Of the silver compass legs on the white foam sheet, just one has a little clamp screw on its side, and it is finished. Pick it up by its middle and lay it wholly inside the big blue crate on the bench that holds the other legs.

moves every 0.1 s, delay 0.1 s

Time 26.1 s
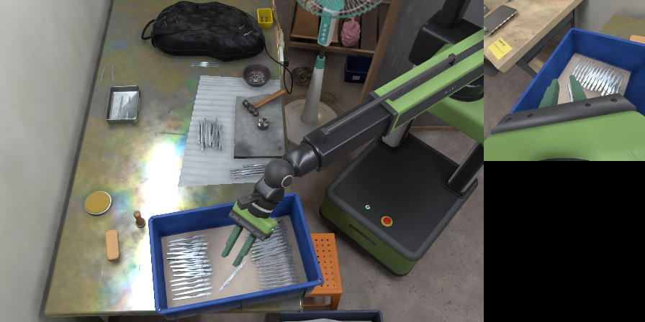C556 R490772356455571445423500563027e541725406

hold
hold
hold
hold
hold
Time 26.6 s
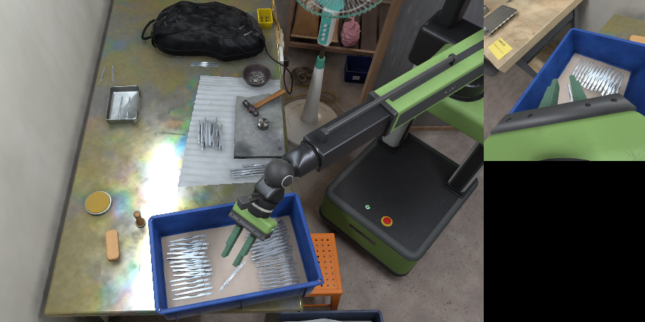C556 R490772356455571445423500563027e541725406

done
